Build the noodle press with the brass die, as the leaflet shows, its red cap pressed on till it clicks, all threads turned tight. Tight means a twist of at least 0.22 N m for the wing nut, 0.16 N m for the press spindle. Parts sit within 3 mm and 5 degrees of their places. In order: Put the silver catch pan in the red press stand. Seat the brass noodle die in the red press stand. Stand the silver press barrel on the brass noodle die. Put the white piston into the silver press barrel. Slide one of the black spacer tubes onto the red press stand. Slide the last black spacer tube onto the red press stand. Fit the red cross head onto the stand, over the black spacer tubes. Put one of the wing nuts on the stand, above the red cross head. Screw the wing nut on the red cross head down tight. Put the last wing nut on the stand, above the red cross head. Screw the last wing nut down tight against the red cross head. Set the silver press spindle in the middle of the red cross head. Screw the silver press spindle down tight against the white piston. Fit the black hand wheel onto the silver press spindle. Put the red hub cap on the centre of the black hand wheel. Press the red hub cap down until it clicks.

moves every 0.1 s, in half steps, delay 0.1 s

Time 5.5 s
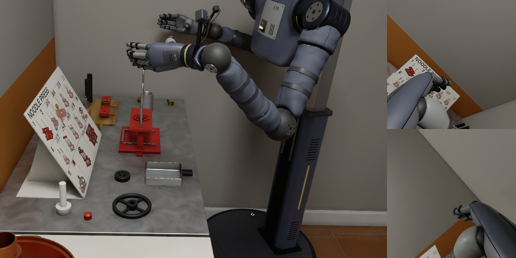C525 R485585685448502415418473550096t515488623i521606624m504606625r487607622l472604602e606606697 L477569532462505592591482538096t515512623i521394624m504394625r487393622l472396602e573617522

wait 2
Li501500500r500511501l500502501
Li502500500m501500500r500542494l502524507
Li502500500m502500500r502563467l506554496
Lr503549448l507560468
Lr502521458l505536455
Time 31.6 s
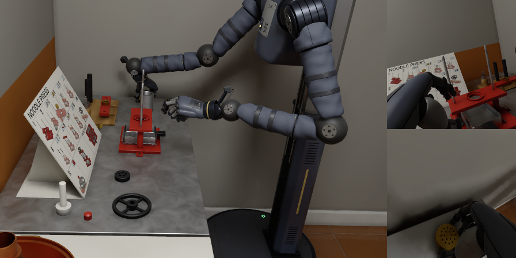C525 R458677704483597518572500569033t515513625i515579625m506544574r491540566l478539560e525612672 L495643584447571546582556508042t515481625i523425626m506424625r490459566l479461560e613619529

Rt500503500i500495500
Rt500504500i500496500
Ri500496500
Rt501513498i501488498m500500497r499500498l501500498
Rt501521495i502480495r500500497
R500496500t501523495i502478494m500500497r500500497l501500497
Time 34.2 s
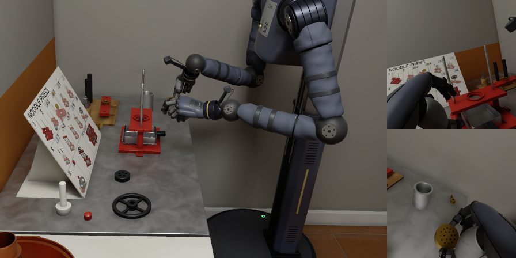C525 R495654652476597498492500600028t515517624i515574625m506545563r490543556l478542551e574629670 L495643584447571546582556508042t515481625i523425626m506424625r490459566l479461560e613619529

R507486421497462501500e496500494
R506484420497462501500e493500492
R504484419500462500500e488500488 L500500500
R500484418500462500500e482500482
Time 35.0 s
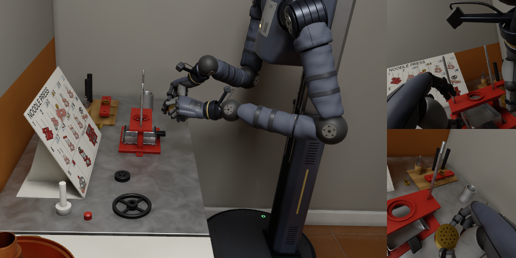C525 R493649616481597485440500580028t515517624i515574625m506545563r490543556l478542551e567628663 L495643584447571546582556508042t515481625i523425626m506424625r490459566l479461560e613619529

R421490452499482502500e407480490
R416494472498490499500e413476495
R420496486e426474497
R432498489499498502500e433474501
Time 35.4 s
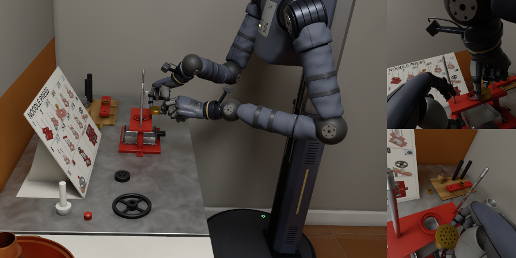C525 R477647607483597483431500572028t515517624i515574625m506545563r490543556l478542551e549624660 L495643584447571546582556508042t515481625i523425626m506424625r490459566l479461560e613619529

R448506492499498502500e454480502
R464516496e476488499
R483512498
R496504500
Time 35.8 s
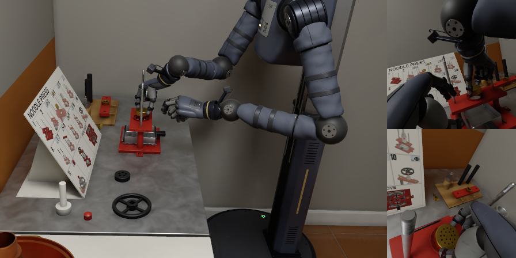C525 R466650605483597483430500571028t515517624i515574625m506545563r490543556l478542551e539620660 L495643584447571546582556508042t515481625i523425626m506424625r490459566l479461560e613619529

hold
hold
hold
R500502500
R500506500
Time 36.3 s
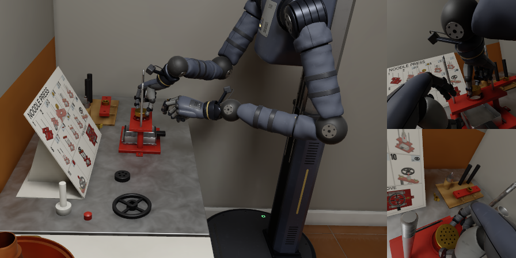C525 R466650605482597483430500571028t515517624i515574625m506545563r490543556l478542551e539620660 L495643584447571546582556508042t515481625i523425626m506424625r490459566l479461560e613619529

R502508501
R502508501
R500508500
R500508500
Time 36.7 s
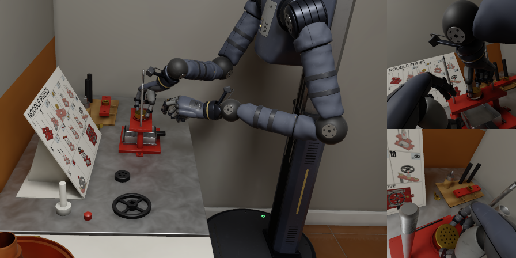C525 R466652605482597483430500572028t515517624i515574625m506545563r490543556l478542551e539620660 L495643584447571546582556508042t515481625i523425626m506424625r490459566l479461560e613619529

R500508500
R502506501
R502504501
hold
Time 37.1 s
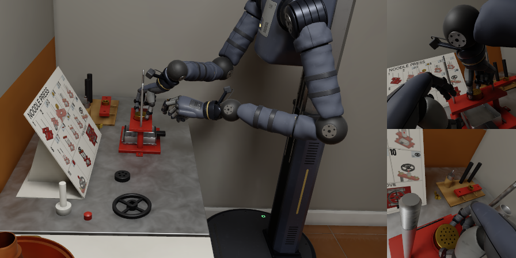C525 R466653605482597483430500571028t515517624i515574625m506545563r490543556l478542551e539620660 L495643584447571546582556508042t515481625i523425626m506424625r490459566l479461560e613619529

hold
R500498500500500500500
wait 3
R500500500t501515498i502486498
Rt500503500i500498500
Rt500499500i500501500
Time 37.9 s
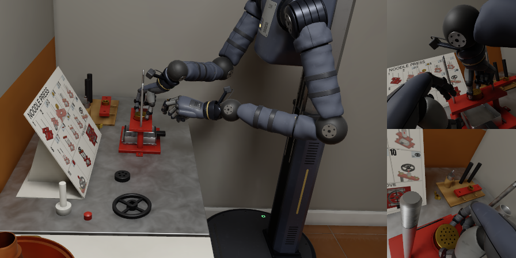C525 R466653605482597483430499571028t515516624i515574625m506545563r490543556l478542551e540620660 L495643584447571546582556508042t515481625i523425626m506424625r490459566l479461560e613619529

Rt500498500i500502500
Rt500497500i500503500
Rt500495500i500506500m500500502r500499501l500499501
Rt500494500i500509500m500499506r500499502l500500503
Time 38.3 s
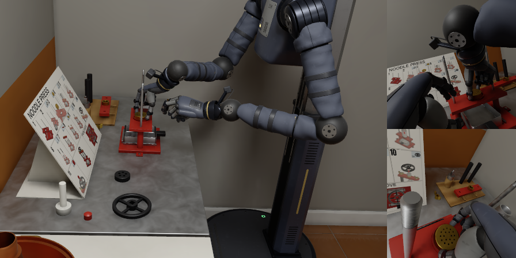C525 R466653605482597483430500571035t515512625i515578625m506545563r490543556l478542551e540620660 L495643584447571546582556508042t515481625i523425626m506424625r490459566l479461560e613619529

Rm500500506r500498506l501498505
Rt500498500m500500506r500499504l500499503
Rm500500505r500497504l501498503
Rm500499504r500498503l501499503
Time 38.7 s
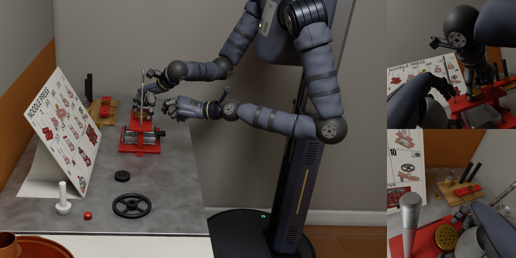C525 R466653605482597483430500571042t515508625i515585625m506544571r490540561l478540556e540620660 L495643584447571546582556508042t515481625i523425626m506424625r490459566l479461560e613619529

Rr500499503l501499503
Rm500500501
Rm500500501r500501501l500500501
Rr500501501
R505490503t500493500i500508500r500501501l500500501 L508500502
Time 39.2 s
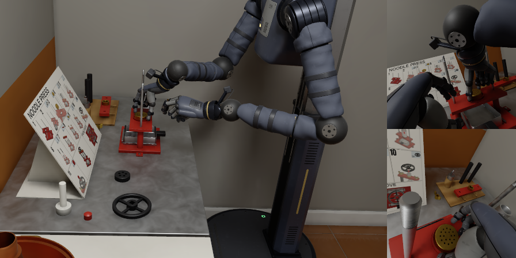C525 R466653605482597483430500571042t515508625i515585625m506543574r490539565l479539559e540620660 L495643584447571546582556508042t515481625i523425626m506424625r490459566l479461560e613619529

R517468506t500492500i500509500r500501501 L528500502
R539456508 L543500503
R571464506 L547500505
R595482506500502500500e547520518 L538498505
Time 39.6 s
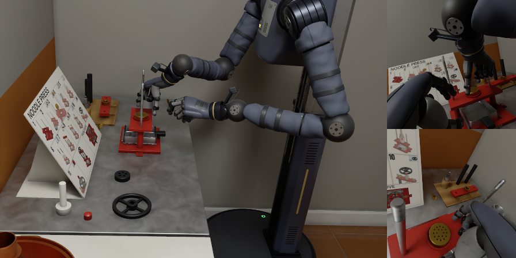C525 R472647606482597483430500571053t515500625i515594625m506543574r490540566l479539560e541621661 L501643584447571546582556508042t515481625i523425626m506424625r490459566l479461560e618617530

R605496509499506502500e557522524 L521500503
R600504524497510505500e565522532
R586510551496518509500e569520549
R569512578494524513500
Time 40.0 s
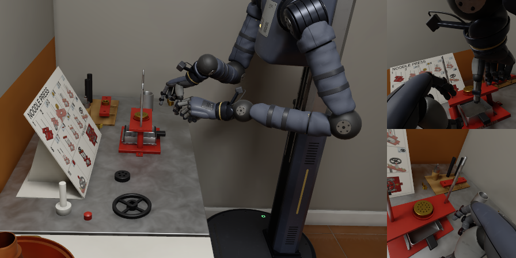C525 R495646612477596483436498577054t515500625i515594625m506543574r490540566l479539560e557627669 L505643585447571546582556508042t515481625i523425626m506424625r490459566l479461560e623615532

R550514593493528514500 L500498500
R535514602495532515500
R525516604494534517500e592496554
R516516604494534517500e615492534
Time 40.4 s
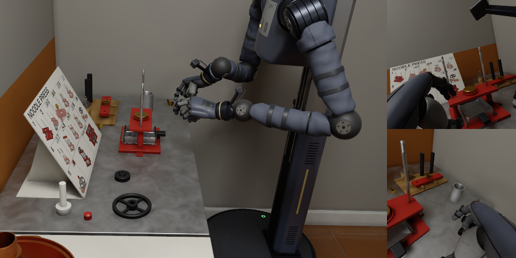C525 R502649630464592484452496588054t515500625i515594625m506543574r490540566l479539560e568628681 L505643585447571546582556508042t515481625i523425626m506424625r490459566l479461560e623615531

R513516606494532517500e609486527
R508516606494532517500
R497516606494532517500
R480516604494532517500
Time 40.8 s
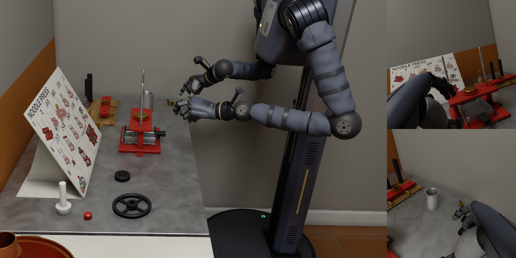C525 R504652653449586490475497597054t515500625i515594625m506543574r490540566l479539560e589625689 L505643585447571546582556508042t515481625i523425626m506424625r490459566l479461560e623615531

R461514594495528515500e499490533
R445512580496524513500e478498523
R433510565497518510500e463504508
R427506549497514505500e453508500
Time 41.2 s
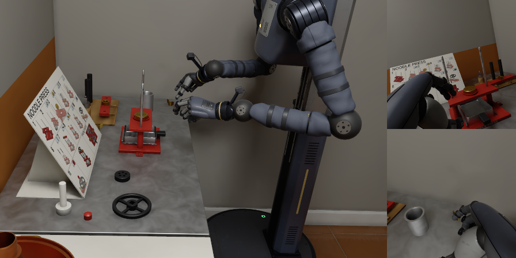C525 R495654673439579497494499600054t515500625i515594625m506543574r490540566l479539560e590622696 L505643585447571546582556508042t515481625i523425626m506424625r490459566l479461560e623615531

R428504534498508504500e447508494
R432502520499504502500e449508491
R440500513499502502500e452506490
R454500508
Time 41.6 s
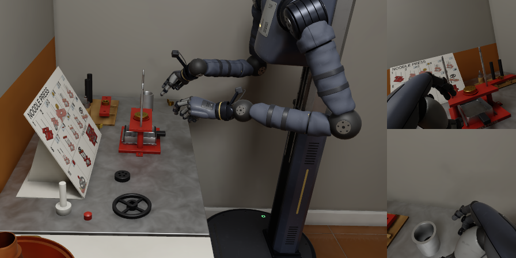C525 R479655679437578499499500600054t515500625i515594625m506543574r490540566l479539560e580624696 L505643585447571546582556508042t515481625i523425626m506424625r490459566l479461560e623615532

R476500504
hold
hold
hold
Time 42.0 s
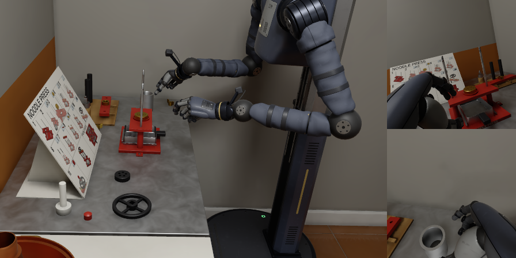C525 R475655680437578499500500600054t515500625i515594625m506543574r490540566l479539560e575624695 L505643585447571546582556508042t515481625i523425626m506424625r490459566l479461560e623615532

hold
R483512498502502501500i500499500
R466524497t500506501i500493501m500500499l500500499
R460530496t500502500i500497500m500501500l501500500
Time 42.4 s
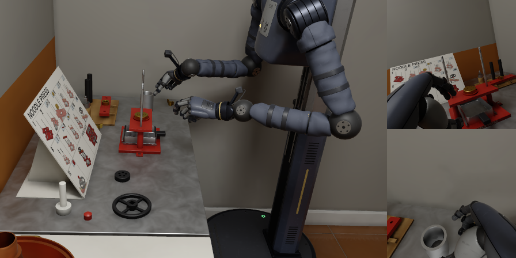C525 R473657680437577500500500600053t515500625i515593625m506543574r490540566l479539560e574625694 L505643585447571546582556508042t515481625i523425626m506424625r490459566l479461560e623615532

R465528499t500505500i500495500m500500499l500500499
R473524500t501513500i501487500m500500497r500500497l500501498
R479520501t500501500i500498500m500500501r499500500l500501500
R488512501t500495499i500506499r500500501l500500501
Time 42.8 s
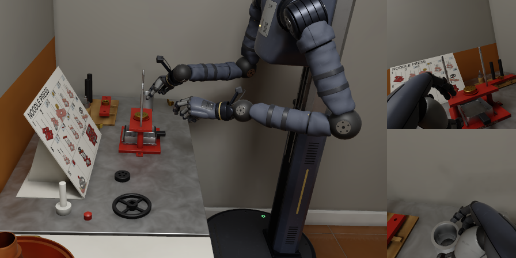C525 R466663680437577501501500600038t515510625i515582626m506544572r490541564l479539558e568626690 L505643585447571546582556508042t515481625i523425626m506424625r490459566l479461560e623615532

Rt500492499i499510499m500500502
Ri500505500
Rt500499500
Rt500505500i500494500
Rt500506500i500495500
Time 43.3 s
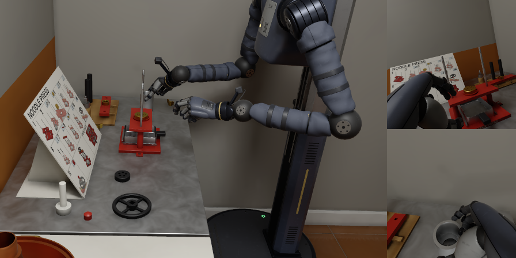C525 R465664680437577501501500600050t515502624i515591625m506544574r490541566l478539559e567626690 L505643585447571546582556508042t515481625i523425626m506424625r490459566l479461560e623615532

Rt500505500i500496500
Rt500505500i500495500
Rt500505500
Ri500495500
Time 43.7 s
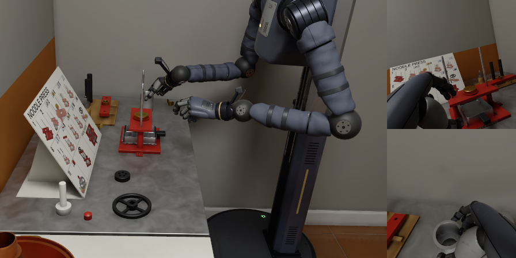C525 R465664680437577501501500600041t515509624i515585625m506544574r490541566l478539559e567626690 L505643585447571546582556508042t515481625i523425626m506424625r490459566l479461560e623615531

Rt500499500i500495500
Rt500503500i500496500
Rt501513499i501488499m500500498r500500498l501500498
Rt501522497i502481497m500500497r500500497
R501496498t501524496i502478496m500500497l501500497
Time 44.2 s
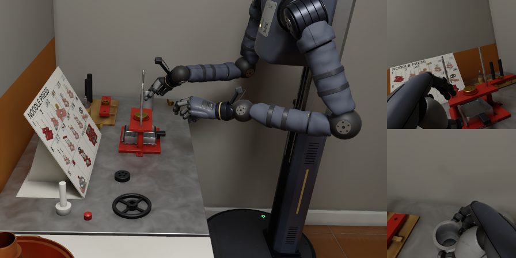C525 R465664680437577501501500600036t515511624i515580625m506544573r490541565l479539558e567626690 L505643585447571546582556508042t515481625i523425626m506424625r490459566l479461560e623615531

R504476500t501525496i502476496m500500497r500500497e498498508
R514452498t502525496m500500497r500500497l501500497e505496513
R541442493500498500500m500500497e529496519
R567446482500494500500t504525496m500500497r499500497l500500498e548498519
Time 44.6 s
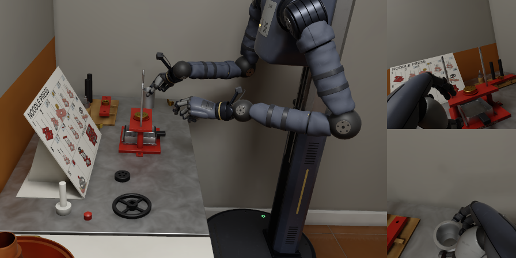C525 R467657679437577500500500600035t514513624i515580625m506544569r491540561l479539555e567625691 L505643585447571546582556508042t515481625i523425626m506424625r490459566l479461560e623615531

R566450452502484501500i503476495m500500497l500500498e546498511
R549452424502476501500m500500497r500501497e528500498
R529458405500472500500m500500497l500501498e507504486
R518464400500470500500e494508479
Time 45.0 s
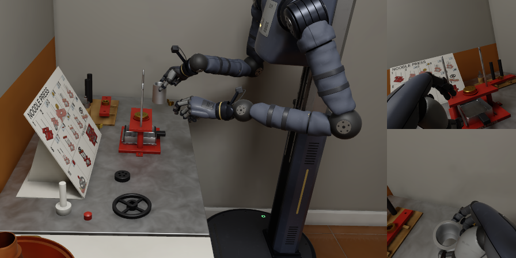C525 R479647667437577493488499599035t515513624i515580625m506544565r490541558l479539553e576625693 L505643585447571546582556508042t515481625i523425626m506424625r490459566l479461560e623615531

R511466396499468502500m500501498r499501499e485508475
R509468395500468500500e481506471
R506466396500468500500r500501499l500501499e475506465
R504468395498468499500e473506464
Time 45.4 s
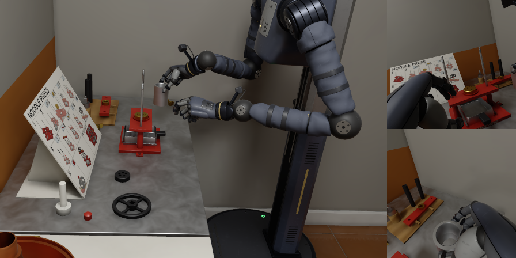C525 R482640644441578479465499594035t515512624i515580625m506545563r490542557l479540552e573626688 L505643585447571546582556508042t515481625i523425626m506424625r490459566l479461560e623615531

R502468396498468499500e470506461
R500468395500468500500e465504458
R495468395499468502500e462502455
R487468400499468502500e458500453
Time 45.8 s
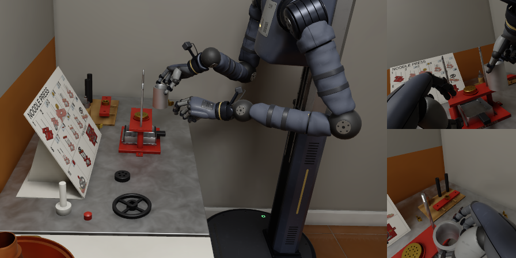C525 R482633619448577464442499581035t515512624i515580625m506545563r490542556l478541551e564628676 L505643585447571546582556508042t515481625i523425626m506424625r490459566l479461560e623615532

R472472415500474500500e450496456
R457480432498480499500
R444494459498486499500
R438508485e449486500
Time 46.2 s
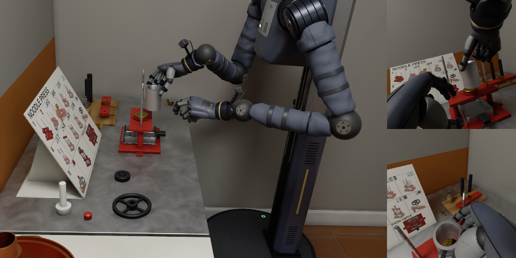C525 R475629604454577456431500572035t515512624i515580625m506545563r490542556l478541551e556627669 L505643585447571546582556508042t515481625i523425626m506424625r490459566l479461560e623615532

R451522505500498500500e455486525
R471532515e476490531
R488524512e495498520
R497508505
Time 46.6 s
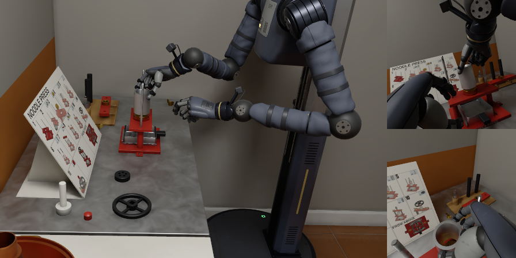C525 R466634605455578456429499571035t515512624i515580625m506545563r490542556l478541551e548624671 L505643585447571546582556508042t515481625i523425626m506424625r490459566l479461560e623615532

hold
hold
hold
R504498502497500501500
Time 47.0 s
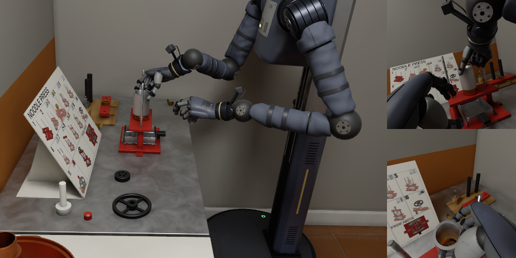C525 R466635605455578456429499571035t515512624i515580625m506545563r490542556l478541551e548624672 L505643585447571546582556508042t515481625i523425626m506424625r490459566l479461560e623615531

R504500500
R504504500
R503506499
R500508500
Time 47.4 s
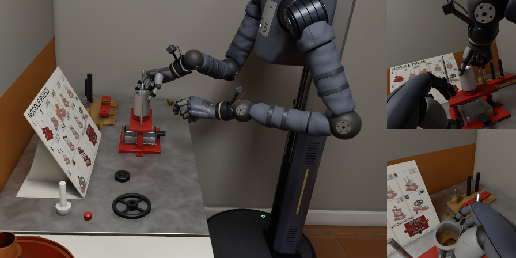C525 R467635605455577455429500571035t515512624i515580625m506545563r490542556l478541551e549624673 L505643585447571546582556508042t515481625i523425626m506424625r490459566l479461560e623615531

R499508502
R501506503
R502506501
R501506498
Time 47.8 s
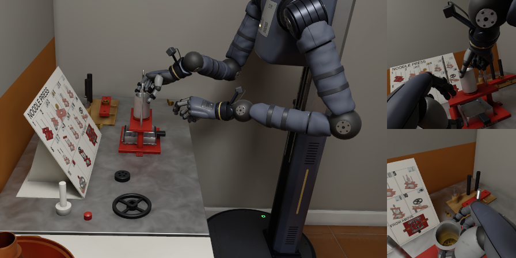C525 R466637605455577455429500571035t515512624i515580625m506545563r490542556l478541551e549625673 L505643585447571546582556508042t515481625i523425626m506424625r490459566l479461560e623615531

R500508500
hold
hold
hold
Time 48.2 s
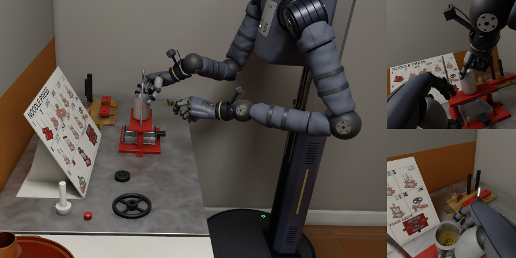C525 R466638605455577455429500571037t515511624i515581625m506545563r490542556l478541551e550625673 L505643585447571546582556508042t515481625i523425626m506424625r490459566l479461560e623615531

Rt501513499i501488499
Rt499500500i500499500
Rt500499500i500501500
Rt500498500i500502500
Rt500497500i500503500
Rt500493500i500508500m500499503r500499502l500499501
Rt500493500i500508500m500500506r500497503l500498505
Rm500500506r500499506
Rm500500506r500500504
